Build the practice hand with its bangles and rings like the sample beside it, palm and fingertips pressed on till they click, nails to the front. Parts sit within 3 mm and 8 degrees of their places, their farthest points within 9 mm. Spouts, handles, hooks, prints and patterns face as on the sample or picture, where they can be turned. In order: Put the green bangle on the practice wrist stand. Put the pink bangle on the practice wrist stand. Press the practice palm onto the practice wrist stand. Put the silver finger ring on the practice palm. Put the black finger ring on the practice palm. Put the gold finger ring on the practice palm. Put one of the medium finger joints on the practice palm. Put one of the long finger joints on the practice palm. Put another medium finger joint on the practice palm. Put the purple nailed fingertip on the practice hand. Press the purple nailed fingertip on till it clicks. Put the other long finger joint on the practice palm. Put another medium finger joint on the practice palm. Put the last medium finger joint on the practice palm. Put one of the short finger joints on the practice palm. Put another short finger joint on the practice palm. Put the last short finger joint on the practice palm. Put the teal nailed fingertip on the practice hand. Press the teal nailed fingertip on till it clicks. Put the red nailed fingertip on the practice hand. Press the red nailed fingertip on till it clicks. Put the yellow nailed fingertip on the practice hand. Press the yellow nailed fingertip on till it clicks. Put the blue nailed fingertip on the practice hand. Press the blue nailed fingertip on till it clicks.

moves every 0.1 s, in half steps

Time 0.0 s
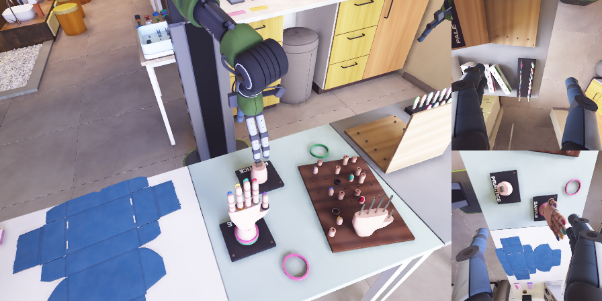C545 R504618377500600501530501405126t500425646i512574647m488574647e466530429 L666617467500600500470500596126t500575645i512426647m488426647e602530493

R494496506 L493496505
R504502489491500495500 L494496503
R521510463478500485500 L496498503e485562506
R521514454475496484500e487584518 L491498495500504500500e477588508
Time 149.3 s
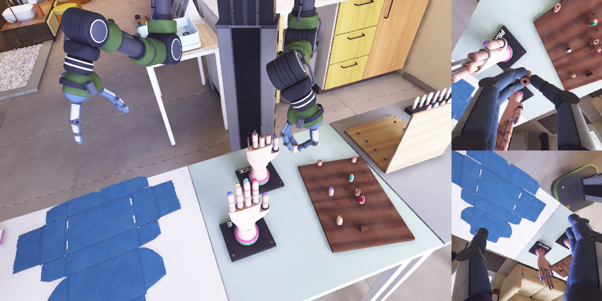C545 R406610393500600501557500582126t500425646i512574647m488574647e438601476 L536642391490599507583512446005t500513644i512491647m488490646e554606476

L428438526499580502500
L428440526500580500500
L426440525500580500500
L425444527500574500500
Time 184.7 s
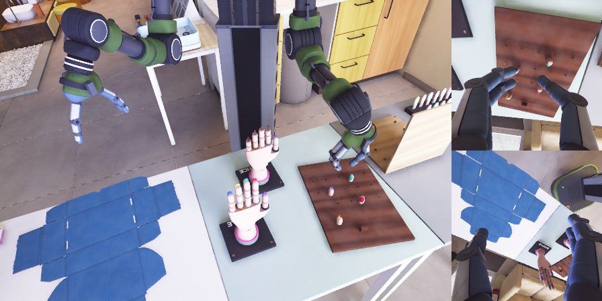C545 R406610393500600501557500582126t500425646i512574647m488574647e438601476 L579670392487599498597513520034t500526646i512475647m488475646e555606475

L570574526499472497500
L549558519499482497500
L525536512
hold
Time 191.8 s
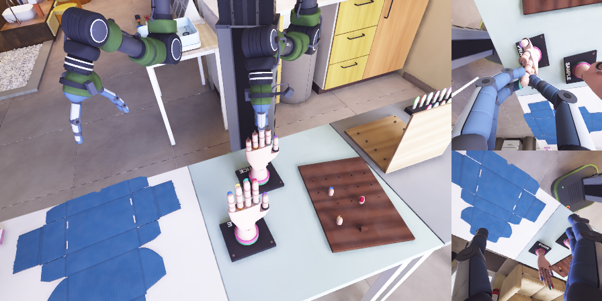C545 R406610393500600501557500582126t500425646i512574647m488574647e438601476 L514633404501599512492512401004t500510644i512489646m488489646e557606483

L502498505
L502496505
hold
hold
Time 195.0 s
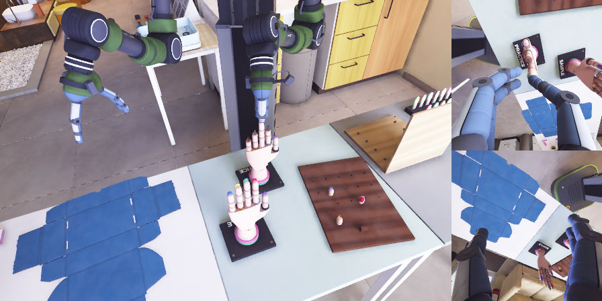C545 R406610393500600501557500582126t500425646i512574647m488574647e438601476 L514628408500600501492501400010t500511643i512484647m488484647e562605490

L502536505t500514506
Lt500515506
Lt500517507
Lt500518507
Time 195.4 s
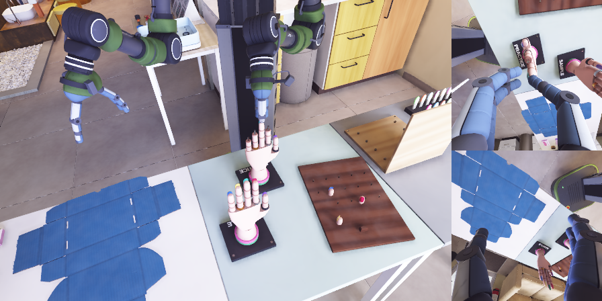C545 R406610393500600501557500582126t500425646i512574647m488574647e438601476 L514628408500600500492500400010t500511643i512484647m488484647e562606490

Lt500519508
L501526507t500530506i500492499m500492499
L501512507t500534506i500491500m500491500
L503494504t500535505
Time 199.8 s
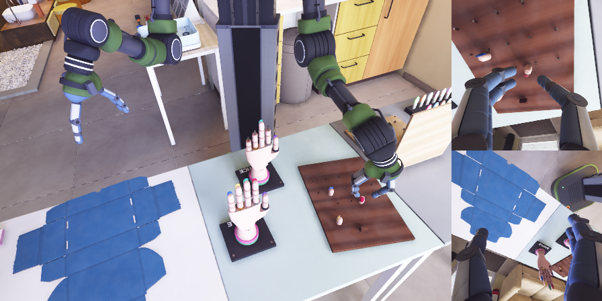C545 R406610393500600501557500582126t500425646i512574647m488574647e438601476 L590681372488599503596512476034t500526646i512475647m488475647e560604457

L501520503500498500500
L501536503t500494500i500506500m500506500
L501546503500496500500t500494500i500506500m500506500
L500542504t500494500i500506500m500506500
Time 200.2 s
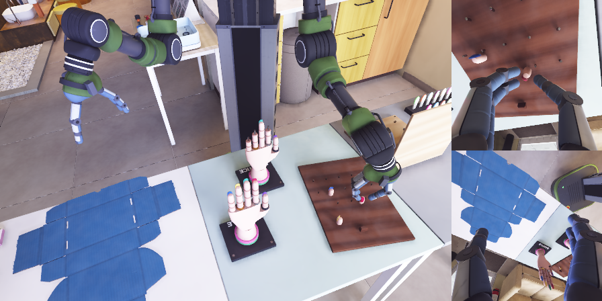C545 R406610393500600501557500582126t500425646i512574647m488574647e438601476 L590686372488599503597512477020t500519646i512482647m488482647e561603455

L500534504t500494500i500506500m500506500
Lt500494500i500506500m500506500
Lt500494500i500506500m500506500
Lt500496500i500506500m500506500
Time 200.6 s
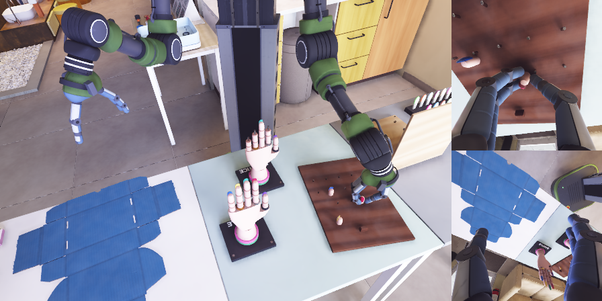C545 R406610393500600501557500582126t500425646i512574647m488574647e438601476 L590691373488599503597512478008t500512646i512488647m488488647e561603454

Lt500497499i500503499m500503499
Lt500494496i500505497m500505497
Lt500491495i500506496m500506496
L500486500i500506497m500506497
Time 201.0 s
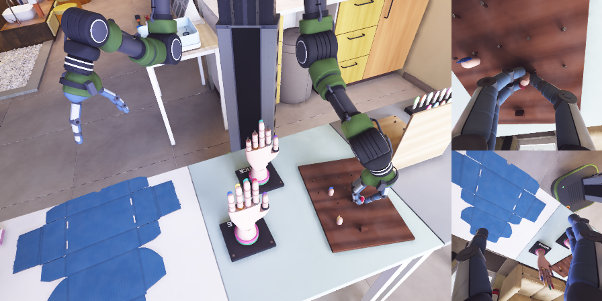C545 R406610393500600501557500582126t500425646i512574647m488574647e438601476 L590691373488599503597512478005t500511645i512489647m488489647e561603454

L498472499t500493497
L492466493500504500500
L486468485500510500500
L473478471500518500500
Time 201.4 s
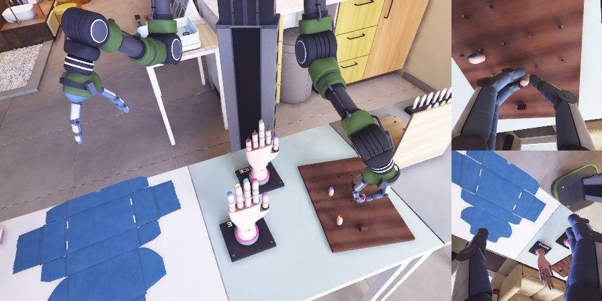C545 R406610393500600501557500582126t500425646i512574647m488574647e438601476 L590687372488599503596512476005t500511645i512489646m488489647e560603455

L465486460500522500500
L468502463500520500500
L478514474500514500500
L488528489
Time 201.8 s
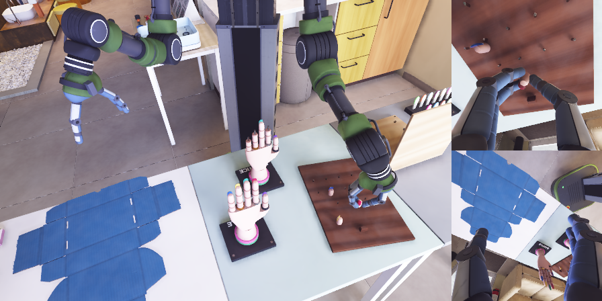C545 R406610392500600501557500582126t500425646i512574647m488574647e438601476 L585686366489599505593512466005t500511645i512489646m488489647e560602450

L496532495
L499526502
hold
hold
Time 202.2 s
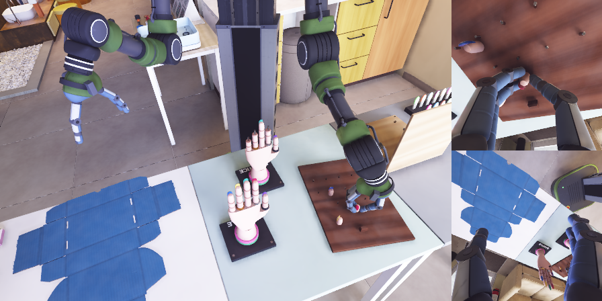C545 R406610393500600501557500582126t500425646i512574647m488574647e438601476 L584691365489599505593512465005t500511645i512489646m488489647e560601448

hold
hold
L499500502t500495498i500504498m500505498
Lt500498499i500501499m500502499
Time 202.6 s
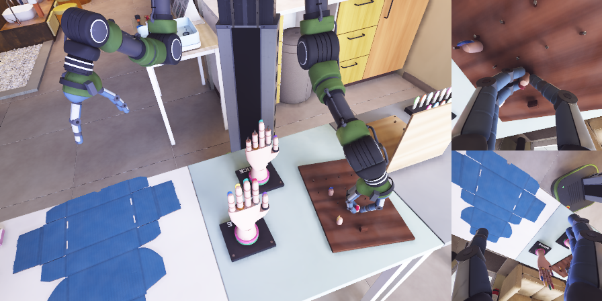C545 R406610393500600501557500582126t500425646i512574647m488574647e438601476 L584691365489599505593512465006t500511645i512489646m488489647e560601448

Lt500501500i500499500m500499500
L499498502t500502500i500498500m500498500
L501484503t500503500i500497500m500497500
L501468503t500504500i500496500m500496500
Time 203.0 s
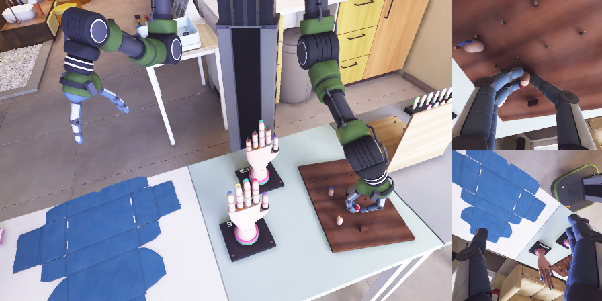C545 R406610393500600501557500582126t500425646i512574647m488574647e438601476 L584690365489599505593512465011t500514645i512486646m488486647e560601448

L501454503500492500500t500512500i500488500m500488500
L499450502500480500500
L498460503500454500500
L500474504500428500500
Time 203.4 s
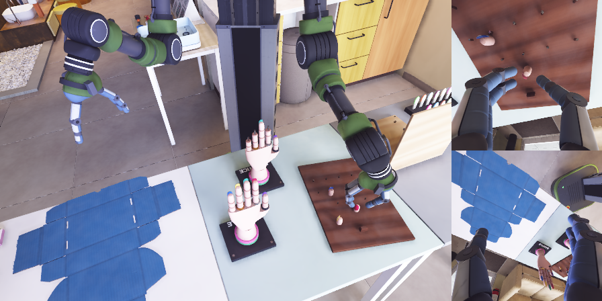C545 R406610393500600501557500582126t500425646i512574647m488574647e438601476 L584683365488599503597512479032t500525645i512475646m488476647e560602450

L500484504500412500500t500502500
L500490504500410500500
L501492503501424498500
L500494504501442498500
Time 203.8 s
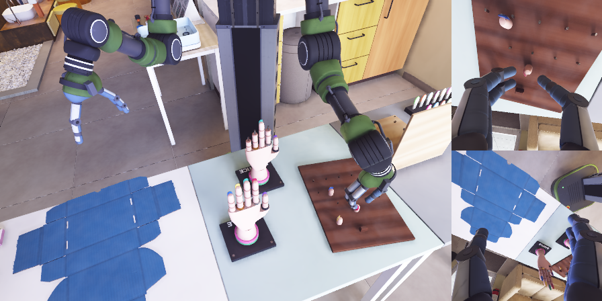C545 R406610392500600501557500582126t500425646i512574647m488574647e438601476 L584682365488599497596512525035t500526645i512475646m488475647e560600446

L501496503501464498500
L500498504500482500500
hold
L499498502
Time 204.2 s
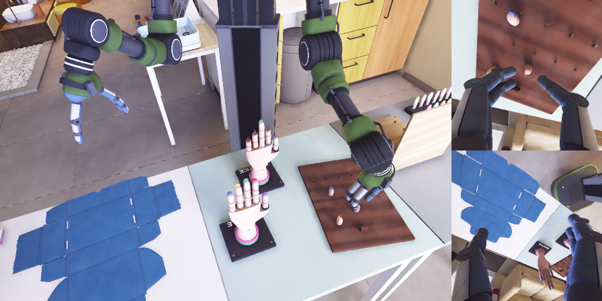C545 R406610393500600501557500582126t500425646i512574647m488574647e438601476 L584681365489599496592512536035t500526645i512475646m488475647e561599444

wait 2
L499508502500512500500t500496500i500505500m500505500
L501522503500524500500
L500536504500532500500t500496500i500505500m500505500
L500546504500532500500t500496500i500505500m500505500
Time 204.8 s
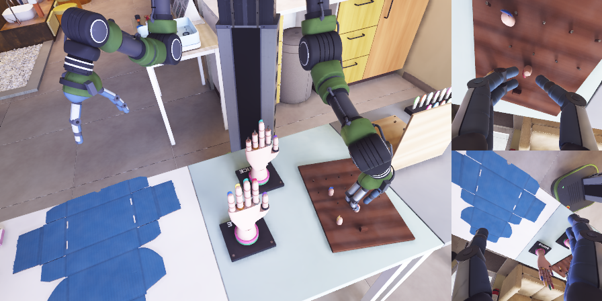C545 R406610393500600501557500582126t500425646i512574647m488574647e438601476 L584684366488599497595512527027t500523645i512479646m488479647e561599444

L500542504498524499500t500496500i500505500m500505500
L499532502498516499500t500496500i500505500m500505500
L499518502t500496500i500505500m500505500
Lt500496500i500505500m500505500
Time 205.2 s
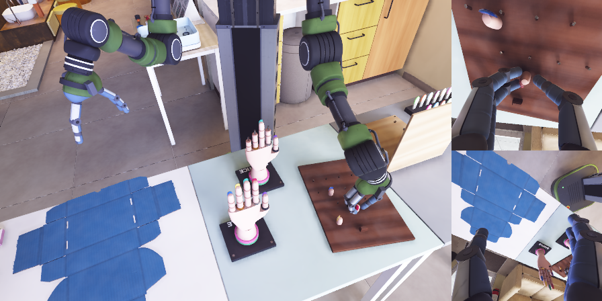C545 R406610393500600501557500582126t500425646i512574647m488574647e438601476 L584690366488599498598512517017t500519645i512484647m488484647e561599443

Lt500496500i500505500m500505500
Lt500496500i500505500m500505500
Lt500496500i500505500m500505500
L501496503t500501500i500501500m500506500
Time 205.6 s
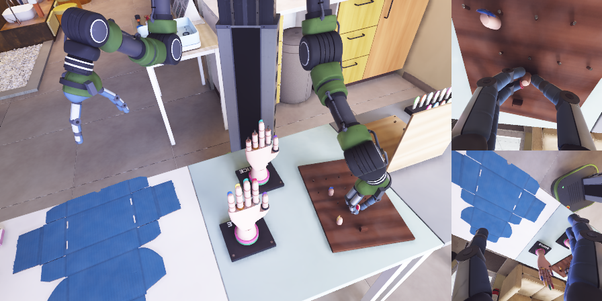C545 R406610393500600501557500582126t500425646i512574647m488574647e438601476 L584691366488599498598512516008t500515645i512489647m488489647e561599443

L501482503t500497499i500502499m500503499
L497464505t500492497i500506497m500506497
L483444513500508500500t500487494i500509496m500507495
L465430526500520500500t500490496i500507497m500506497
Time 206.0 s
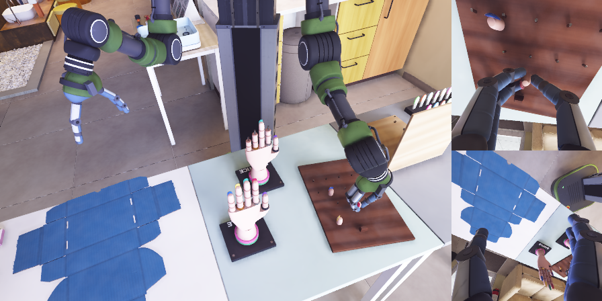C545 R406610392500600501557500582126t500425646i512574647m488574647e438601476 L584686366488599498598512515005t500513645i512491646m488491646e560600446

L449422538500536500500m500507497
L442422545500548500500t500490497i500508497m500509497
L436424549502556501500t500489495i500510496m500510496
L435428550502560501500t500487495
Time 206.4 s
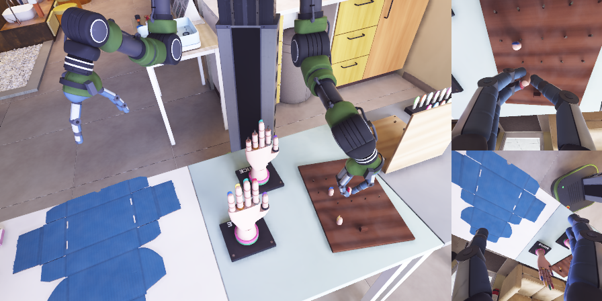C545 R406610393500600501557500582126t500425646i512574647m488574647e438601476 L575674372488599501599512492005t500513645i512491646m488491646e556604459

L433432550502562501500m500510496
L433434550500562500500t500488495i500511496
L432434551499562502500
L432436551499562502500
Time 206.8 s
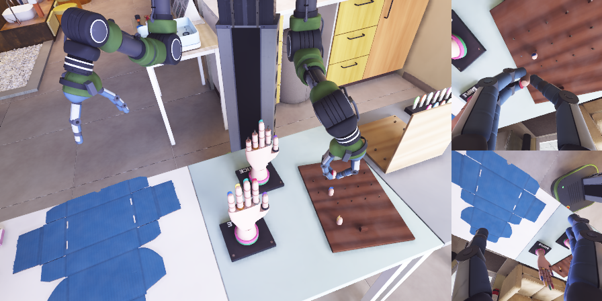C545 R406610393500600501557500582126t500425646i512574647m488574647e438601476 L565665379489599505592512463004t500512645i512491646m488491646e555606471

L431436553500562500500
L431438553500562500500
L429438552502562501500
L429438552502562501500
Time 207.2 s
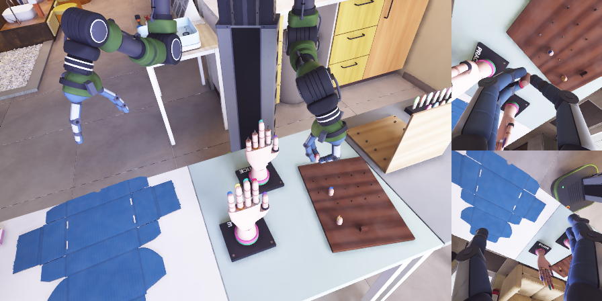C545 R406610393500600501557500582126t500425646i512574647m488574647e438601476 L552653388492599508571511430004t500512645i512491647m488491646e555606481

L429440552502562501500
L429440552501562503500
L428442554501562503500
L428442554499562502500
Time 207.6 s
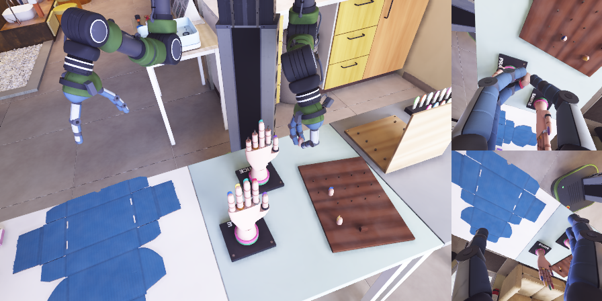C545 R406610393500600501557500582126t500425646i512574647m488574647e438601476 L541643396495599511543512410004t500512645i512491647m488491646e557606488

L427444555500562500500
L426444557500560500500
L425448556502558501500
L425454556501552503500
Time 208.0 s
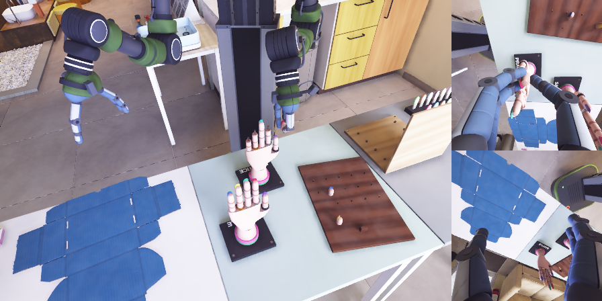C545 R406610393500600501557500582126t500425646i512574647m488574647e438601476 L529635405500599512510512401004t500512645i512491647m488491646e560606491

L436470549501538503500
L451486539502522501500
L470496524502510501500
hold
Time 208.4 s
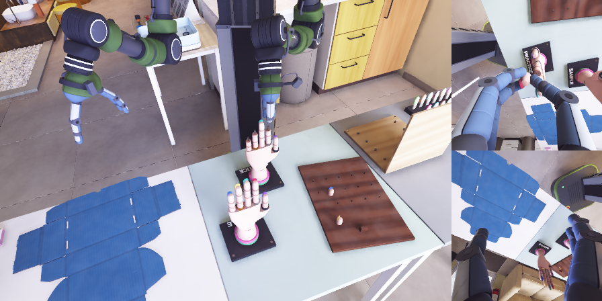C545 R406610393500600501557500582126t500425646i512574647m488574647e438601476 L520631412501599512493512401004t500512645i512491647m488491646e562605491

hold
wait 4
L503500504
hold
hold
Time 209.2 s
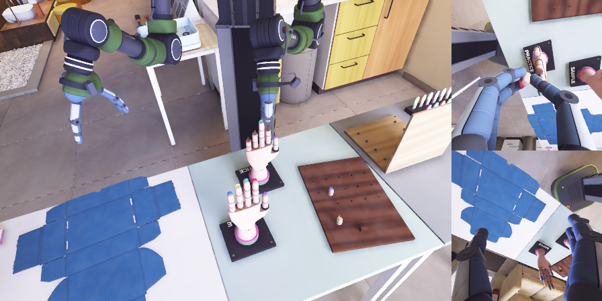C545 R406610393500600501557500582126t500425646i512574647m488574647e438601476 L519631412501599512493512401004t500512645i512491647m488491646e562605491

hold
L500500491497500498500
L501500482493500496500
L499502474491500495500
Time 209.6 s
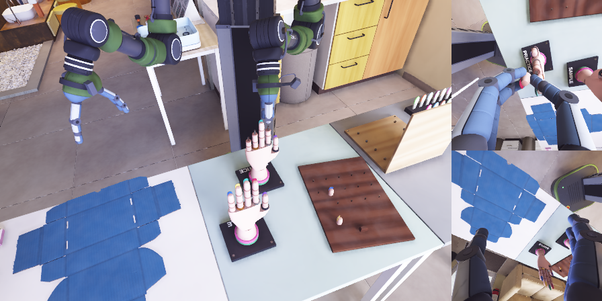C545 R406610393500600501557500582126t500425646i512574647m488574647e438601476 L519631410502599510493510401004t500512645i512491647m488491646e562605491

L499504474491500495500
L499506481493500496500
L501506487
L501510494
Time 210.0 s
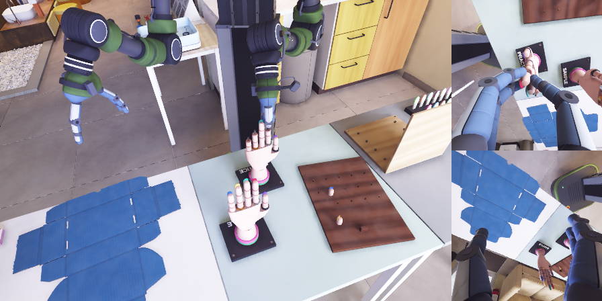C545 R406610393500600501557500582126t500425646i512574647m488574647e438601476 L519632407504600507493507401004t500512645i512491647m488491646e561606489

L501512498
hold
L501506503
hold
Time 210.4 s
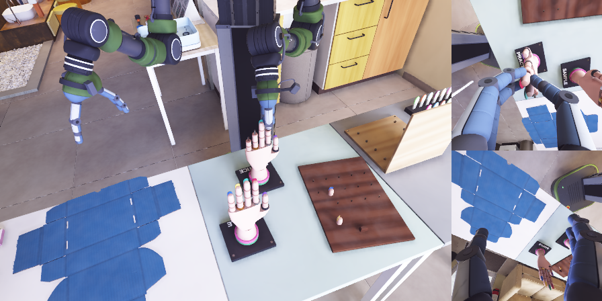C545 R406610393500600501557500582126t500425646i512574647m488574647e438601476 L519634407504600507493507400004t500512645i512491647m488491646e561606490

hold
hold
L501506503
L501510503
L501514503
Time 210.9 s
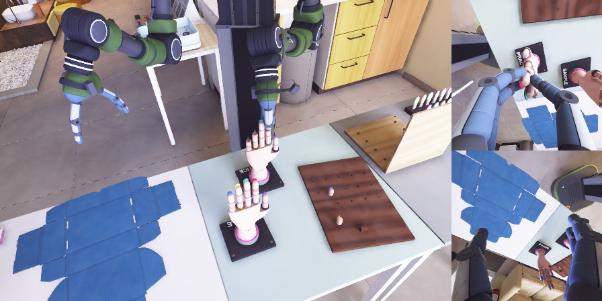C545 R406610393500600501557500582126t500425646i512574647m488574647e438601476 L519635407504600507493507400004t500512644i512491647m488491646e561606490

L502516505
hold
hold
L502502505
L502498505
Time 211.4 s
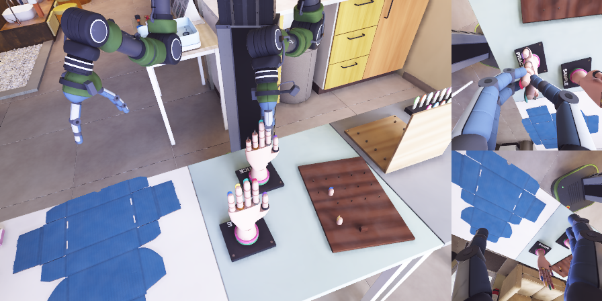C545 R406610393500600501557500582126t500425646i512574647m488574647e438601476 L519636407504600506493507400004t500512644i512491646m488491646e562605490

L502496505
hold
hold
hold
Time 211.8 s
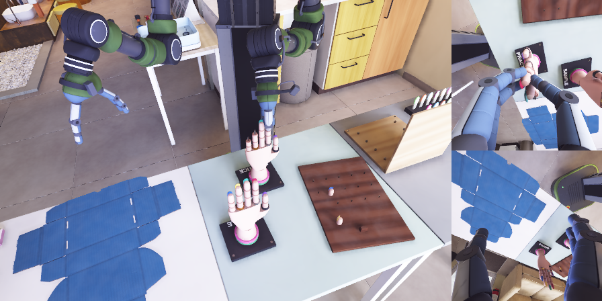C545 R406610392500600501557500582126t500425646i512574647m488574647e438601476 L519635407504600507493507400004t500513645i512491646m488492646e562606490

Lt500494498i500506498m500505498
L502496505t500499500i500500501m500499500
Lt500501500i500498500m500498500
L501496503t500502500i500497500m500497500
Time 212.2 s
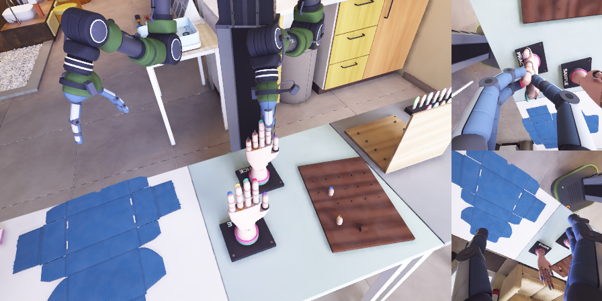C545 R406610393500600501557500582126t500425646i512574647m488574647e438601476 L519635407504600507493507400007t500515645i512490647m488490647e562606490

L501488503t500503499i500496499m500497500
L501476503m500497500
L501464503
L500458504i500497500m500496500
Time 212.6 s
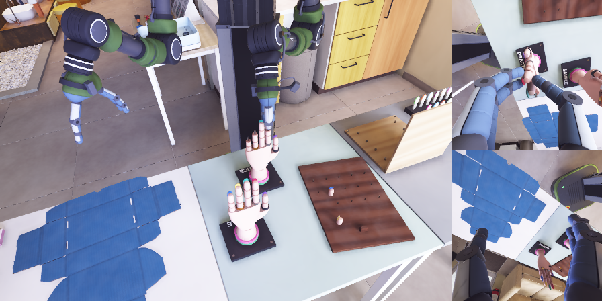C545 R406610393500600501557500582126t500425646i512574647m488574647e438601476 L519632407504600507493507400013t500517644i512487646m488487647e561606490

L502462513496500503500t500499501
L503472520495500504500
L505484524494500506500
L504494521496500507500
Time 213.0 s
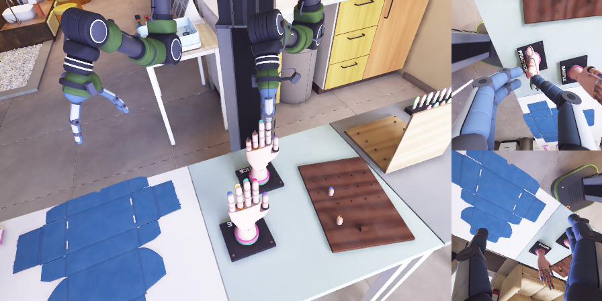C545 R406610393500600501557500582126t500425646i512574647m488574647e438601476 L519627409502600505493505400015t500517645i512485646m488484647e562605491

L505506516
L502512508t500501500
L501516503
L501516503
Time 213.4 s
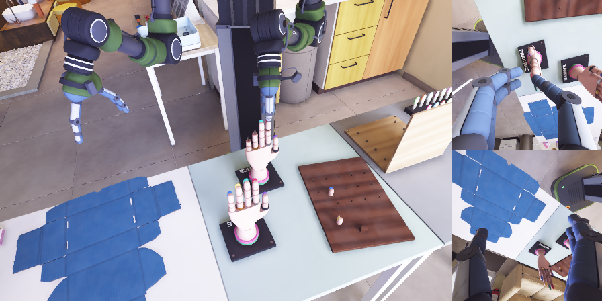C545 R406610393500600501557500582126t500425646i512574647m488574647e438601476 L520628411500600504493504400016t500517645i512484646m488484647e564605494

L502514501
L501514503
L501518503
L501520503t500501501
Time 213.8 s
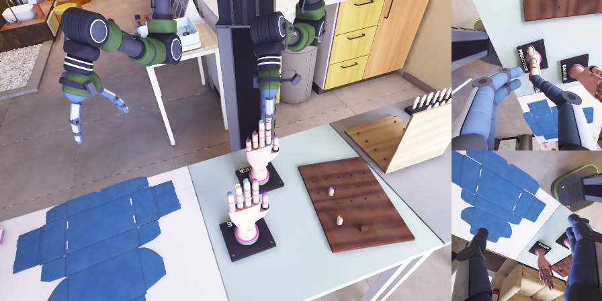C545 R406610393500600501557500582126t500425646i512574647m488574647e438601476 L519630411500600503493503400015t500516644i512484646m488484647e564605494

L503524502
L503526502t500502502
L503528504t500503502
L502526505t500503502
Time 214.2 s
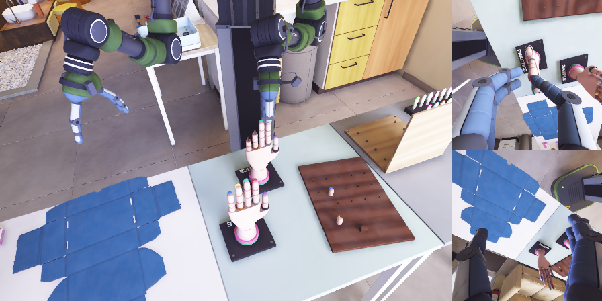C545 R406610393500600501557500582126t500425646i512574647m488574647e438601476 L519631410500600502493502400014t500515644i512484646m488484647e565605495

L502530505t500504503
L502534505t500505503
Lt500506504
L502532508505500498500t500508504
